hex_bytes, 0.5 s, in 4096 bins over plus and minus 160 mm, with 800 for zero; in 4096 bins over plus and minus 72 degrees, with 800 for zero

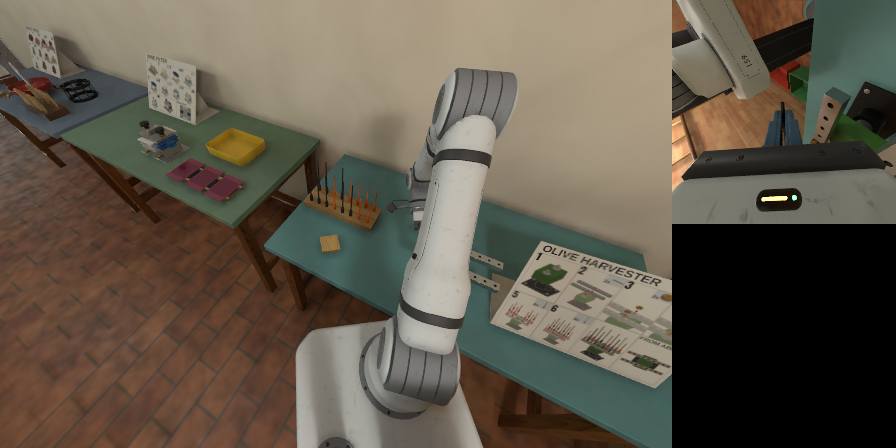R 257 614 372, 2 54 -84, 31 80 52, 4. Base. Camera 808, 0 79 62, 100 0 0

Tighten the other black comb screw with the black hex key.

60675C77E84A94A5A2FFF800800800
